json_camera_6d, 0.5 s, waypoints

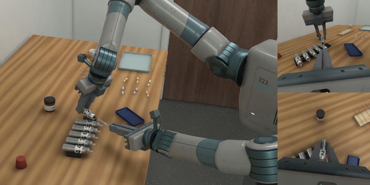R -208 57 1532, -38 63 68, 68 -31 66, 24. L -86 122 1439, -71 -14 68, 69 -30 66, 5. Camera 876, 8 -87 -48
{"right": {"position": [-0.208, 0.057, 1.532], "rotation": [-0.632, -0.711, 0.309, 0.678, -0.314, 0.664], "gripper": 0.024}, "left": {"position": [-0.086, 0.122, 1.439], "rotation": [-0.116, -0.942, -0.315, 0.689, -0.305, 0.657], "gripper": 0.005}}

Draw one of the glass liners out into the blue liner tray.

{"right": {"position": [-0.206, 0.056, 1.539], "rotation": [-0.794, -0.602, 0.084, 0.402, -0.416, 0.816], "gripper": 0.000}, "left": {"position": [-0.023, 0.088, 1.532], "rotation": [-0.111, -0.976, -0.186, 0.855, -0.189, 0.483], "gripper": 0.000}}
